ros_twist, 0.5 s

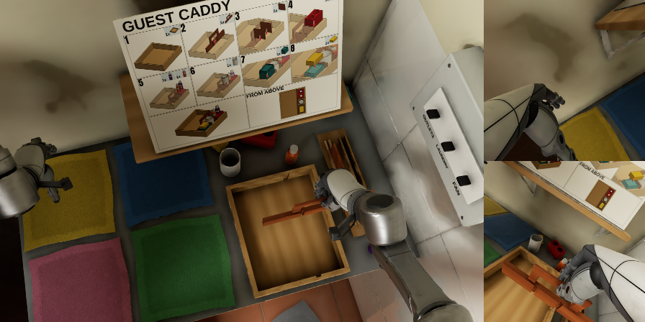R 423 -633 1060, 0 10 -99, 100 0 0, 1, tips 17 42 134, 24 60 136, 7 59 135, -11 59 130. L 673 -53 1100, 0 0 -100, -100 0 0, 104, tips 9 10 133, 25 -112 135, 6 -113 135, -11 -113 131. Base. Camera 229 -355 2083, 32 -12 -94, -32 -95 1

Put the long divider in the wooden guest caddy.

right_twist: {linear: {x: -0.008, y: 0.025, z: -0.008}, angular: {x: -0.01, y: 0.00, z: 0.66}}
right_gripper: {position: 0.000}
right_thumb: {thumb_x: 0.000, thumb_y: 0.000, thumb_z: 0.000}
right_index: {index_x: 0.000, index_y: 0.000, index_z: 0.000}
right_middle: {middle_x: 0.000, middle_y: 0.000, middle_z: 0.000}
right_ring: {ring_x: 0.000, ring_y: 0.000, ring_z: 0.000}
left_twist: {linear: {x: 0.000, y: 0.000, z: 0.000}, angular: {x: 0.00, y: 0.00, z: 0.00}}
left_gripper: {position: 0.104}
left_thumb: {thumb_x: 0.000, thumb_y: 0.000, thumb_z: 0.000}
left_index: {index_x: 0.000, index_y: 0.000, index_z: 0.000}
left_middle: {middle_x: 0.000, middle_y: 0.000, middle_z: 0.000}
left_ring: {ring_x: 0.000, ring_y: 0.000, ring_z: 0.000}
cmd_vel: {linear: {x: 0.000, y: 0.000}, angular: {z: 0.000}}
